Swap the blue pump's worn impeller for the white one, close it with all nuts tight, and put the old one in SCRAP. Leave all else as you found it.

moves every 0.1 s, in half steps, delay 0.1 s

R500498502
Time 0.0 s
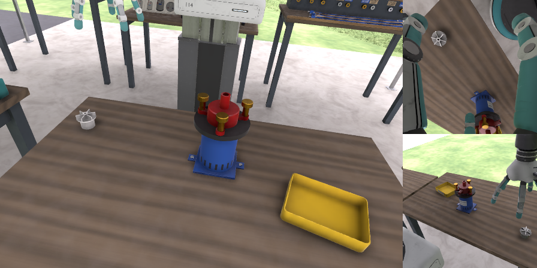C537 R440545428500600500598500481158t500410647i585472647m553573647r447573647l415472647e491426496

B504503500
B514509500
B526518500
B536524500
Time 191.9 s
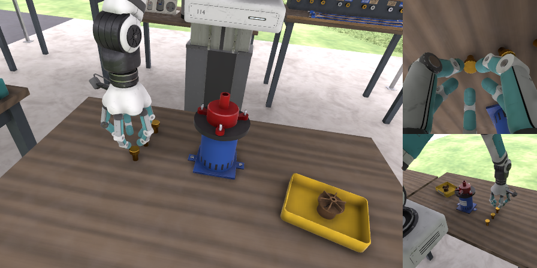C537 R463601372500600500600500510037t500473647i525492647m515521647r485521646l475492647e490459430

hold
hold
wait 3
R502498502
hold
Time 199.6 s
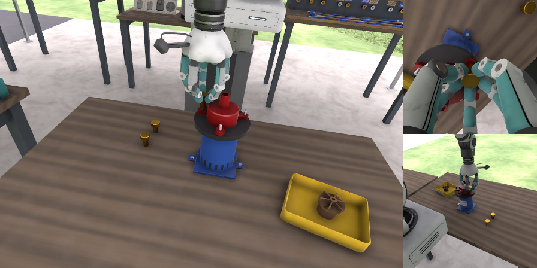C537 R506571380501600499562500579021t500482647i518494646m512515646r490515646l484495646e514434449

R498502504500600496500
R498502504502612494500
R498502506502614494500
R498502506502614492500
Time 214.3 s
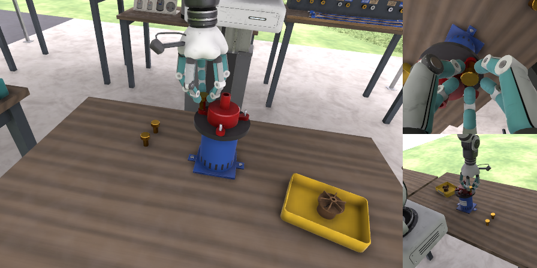C537 R506571380509600496552499585032t500476647i523493646m514519647r485520647l477492646e512433451

R500500502
R500498502498500500500
hold
R498498502t500501500m499499500r501499500
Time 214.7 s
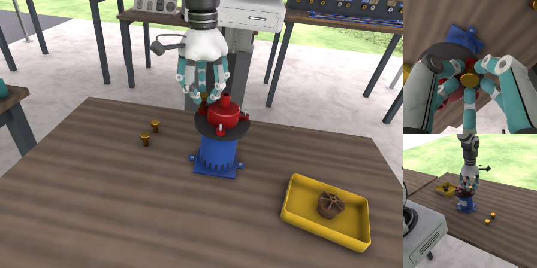C537 R506572380508600495552500585032t500476647i523493646m514519647r485520647l477492646e512433451

Rt500505500i496501500m497496500r503496500l503501500
R498500504500502500500t500506500m497495500
R498498504500504500500t500506500i496501501m497495500r504496500l504502501
R498498502500504500500t500501499i495502500m496495499r504495499l504502500
R498498502502510500500t500500499i495502500m499499499r501499500l505502500
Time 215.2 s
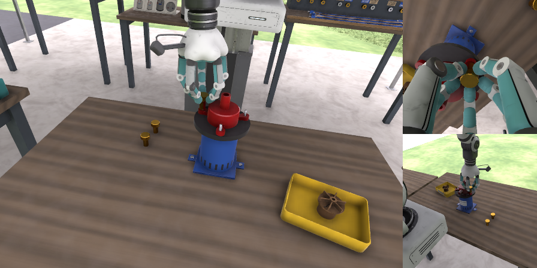C537 R506572380508600495554500584024t500480647i520494647m512516647r488516647l479493647e512433451

R500500502502520498500t500504498i497501498m498497498r502497498l502501499
R500500502504546498500t500510496i490504494m493490494r507491494l510503495
R498500502506578496500t500515493i482506489m488484489r511484489l517505490
R498498502508596496500t500517491i479508487m485481486r513481486l521506487
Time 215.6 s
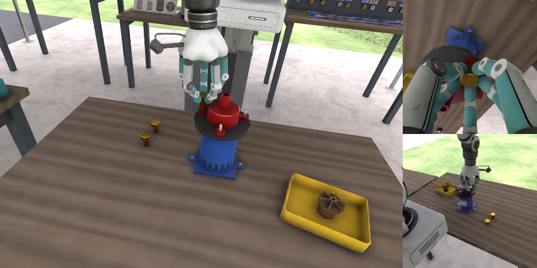C537 R506572380508600495574497567021t500481647i518494647m511515647r490516647l481494647e512433450

R498498502508602496500m486481486
R500498502508602494500t500515492r512480486l520505488
R500498502508602494500
R500498502510602494500
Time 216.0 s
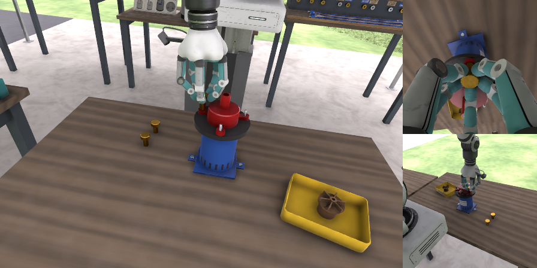C537 R506572380508600495600492497020t500482646i517494646m511515647r490516647l482495646e512433450

R500498502510602494500
R498498502510602494500
R500498502508602494500
R500498502508604494500
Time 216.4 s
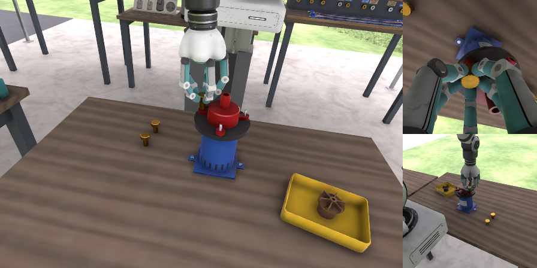C537 R506572380508600495569491428020t500482646i517494647m511515647r490516646l483495645e512433450

R500498502510606494500i480509487m485481485r511480487l518504490
R500498502510608494500
R498498502508608494500
R498498502508606494500
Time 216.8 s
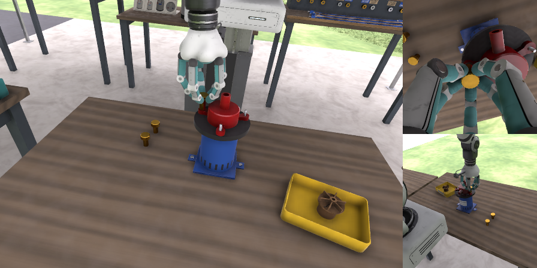C537 R506572380508600496506495400020t500482646i518494647m511515647r491516646l483495645e512434450

R498498502508606492500i480510486r510480487
R498498502508606492500
R500498502508606494500
R500498502508604494500
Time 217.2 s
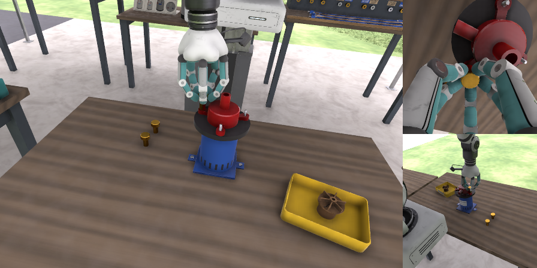C537 R506572380508600495426503433020t500482647i518494647m511515647r491515646l483494645e512434450

R498498502508602494500
R498498502508602494500i479511486r509481489
R500498504508602494500
R500498504508602494500
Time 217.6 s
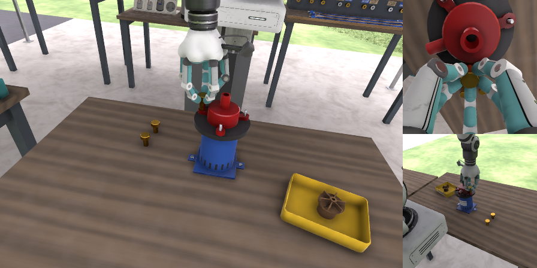C537 R506572380508600496400507495020t500481647i518494647m511514647r490514646l483494646e512434450

R500498504508602494500
R500498504506602494500
R500498504506600494500i480511486m487482487r510482489
R500498502508600494500
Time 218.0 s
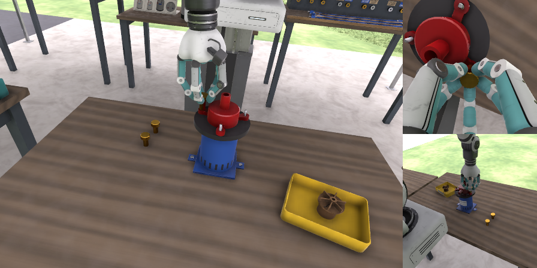C537 R506572380508600495432509573020t500481647i517494647m510514646r489514646l482493646e512433450

R500498502508602494500
R500498502506580496500
R500498502502538498500
Rt500516491i481509487m489481487r512483488l519507488
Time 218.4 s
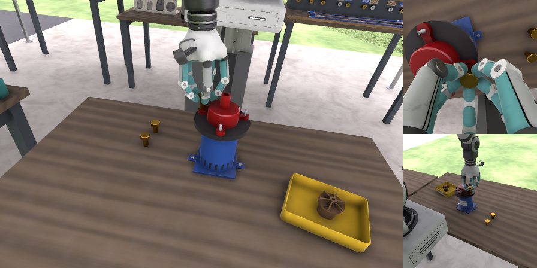C537 R506572380508600495485506599020t500481647i517495646m509515646r488514646l482493646e512434450

hold
hold
R500494502t500508496i490505495m494490495r506491495l510504495
R500490502t500499500i499500500m499500500r500499500l501500500
R500482502498490498500i501500500m500501500r499500500l499500500
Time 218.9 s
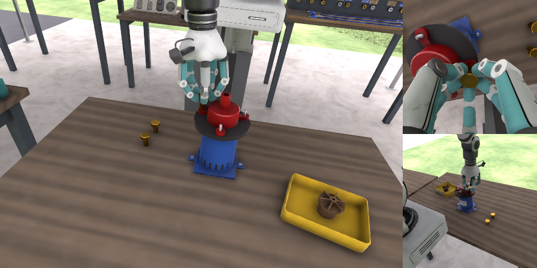C537 R506572380508600495489505599022t500481647i518494647m510516647r488515647l481493647e512433451

R500472502496472498500m500500499r500500499
R498478504492440500500t500500499i500500499m500499499r500500499l499500499
R498494504490412502500t500498500m501500499r499501500l498499500
R498500502490400504500t500495500i504498500m504503500r498504500l496499500
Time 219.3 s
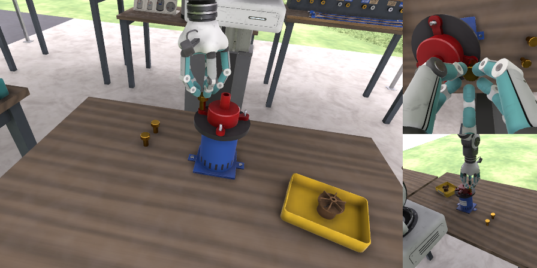C537 R506568380510599494450510586023t500480647i519494646m510516646r488515646l480493646e512432453

R498500502490396506500t500496500r498504500
R498498502490396506500l498500500
R498498502490396504500
R498498502488396504500i501500500
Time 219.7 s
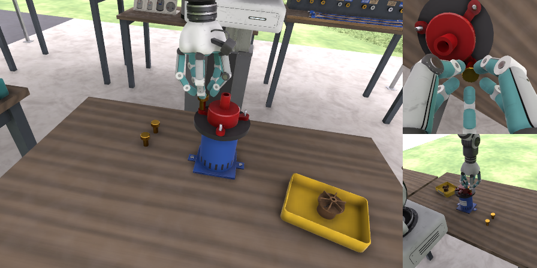C537 R506568380510599495407511534031t500476647i522493646m513519646r486518646l477492646e512432453

R498498502488396504500r500501500
R500498502490396506500
R500498502490396506500
R498498502490396504500
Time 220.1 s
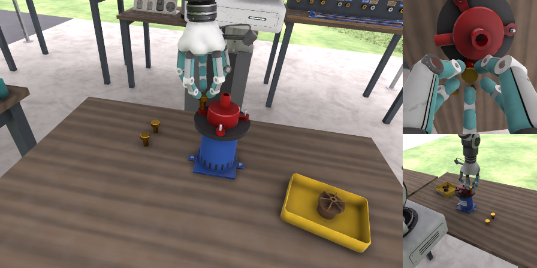C537 R506568380510599495414506449032t500476647i522493646m514519646r486519646l477493646e512432453

R498498504490396504500
R498498502488396504500
R498498502488396506500
R498498502490396506500
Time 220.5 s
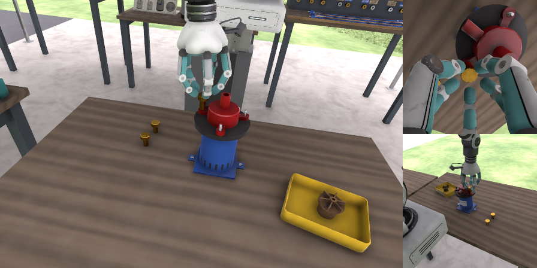C537 R506568380510599494476497403032t500476647i522493646m514519646r486519646l477493646e512432453

R500498502490396506500
R498500502490396504500
R498500502490396504500
R498498502488396506500
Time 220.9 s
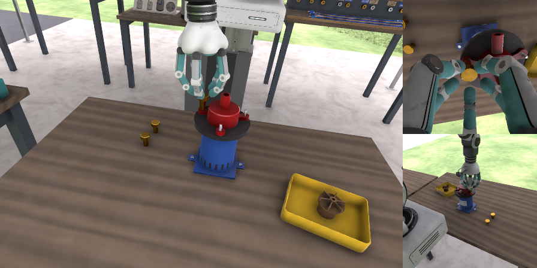C537 R506568380510599495552491415032t500476647i522493646m514519646r486519646l477493646e512432453

R500498502488396506500
R500498504490396504500
R498498504490396504500
R498498502488396506500
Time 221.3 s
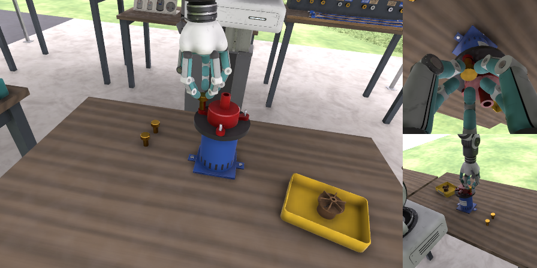C537 R506568380510599495597489478032t500476647i522493646m514519646r486519646l477493646e512432453

R498498502488396506500
R498498502490396506500
R498498502490396506500
R500498502490396504500
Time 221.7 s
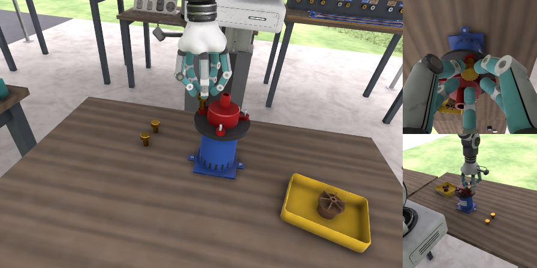C537 R506568380509599495584495553032t500476647i522493646m514519646r486519646l477493646e512432453

R498506502492420504500
R498516502494452502500
R498518504498476500500
R498512504
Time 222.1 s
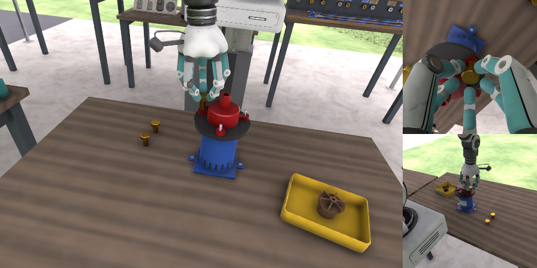C537 R506571380510599495555499584032t500476647i522493646m514519646r486519646l477493646e512433451

R498506502
hold
hold
R500498502498502500500t500501500
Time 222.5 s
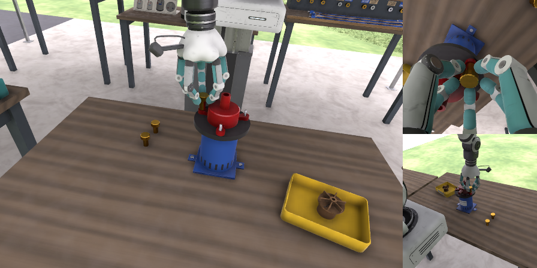C537 R506572380510599495554499584032t500476647i522493646m514519646r486519646l477493646e512434450

Rt500505500i496501500m498497500r502497500l504501500
R498498502500504500500m497496500r503497500
R498498502502506500500t500505500i496501500r503496500l505501500
R498498502502512500500t500506500i495502500m497496500r503496500l505502500
